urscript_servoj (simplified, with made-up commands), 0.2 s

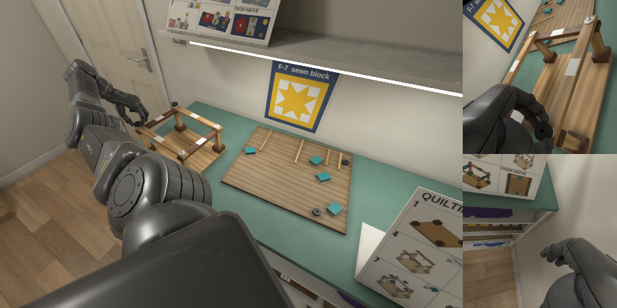R joints 119 101 -112 137 -105 82 -133, 277 -375 204, -25 4 -97, 95 -16 -26, 96, tips 15 -12 123, 21 106 124, 4 106 125, -13 107 122, -28 104 102. L joints -55 65 105 29 79 -107 -99, -20 785 170, 1 -1 -100, -96 28 -1, 21, tips 15 -30 124, 24 -65 125, 6 -65 125, -10 -41 57, -22 -41 51. Torso joints 365. Base. Head 62 46. Camera 27 73 618, 33 61 -72, 88 -47 0
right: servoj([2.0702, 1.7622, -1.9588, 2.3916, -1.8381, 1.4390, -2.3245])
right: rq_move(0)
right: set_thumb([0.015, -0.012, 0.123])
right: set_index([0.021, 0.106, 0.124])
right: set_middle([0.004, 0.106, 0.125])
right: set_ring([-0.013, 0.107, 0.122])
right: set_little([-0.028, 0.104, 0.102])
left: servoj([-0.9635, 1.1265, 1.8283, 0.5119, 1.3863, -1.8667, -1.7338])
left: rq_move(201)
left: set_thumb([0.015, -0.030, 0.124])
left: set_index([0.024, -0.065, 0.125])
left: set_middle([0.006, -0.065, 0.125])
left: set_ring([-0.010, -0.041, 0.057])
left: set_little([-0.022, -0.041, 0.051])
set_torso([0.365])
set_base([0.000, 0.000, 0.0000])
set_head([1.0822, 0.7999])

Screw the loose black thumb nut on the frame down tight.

right: servoj([2.0706, 1.7647, -1.9580, 2.3931, -1.8383, 1.4399, -2.3257])
left: servoj([-1.0210, 1.2068, 1.8417, 0.3611, 1.3787, -1.8960, -1.8900])
left: rq_move(240)
left: set_thumb([0.014, -0.039, 0.122])
left: set_index([0.023, -0.059, 0.123])
left: set_middle([0.007, -0.059, 0.123])
left: set_ring([-0.010, -0.042, 0.056])
set_base([0.000, 0.000, 0.0001])
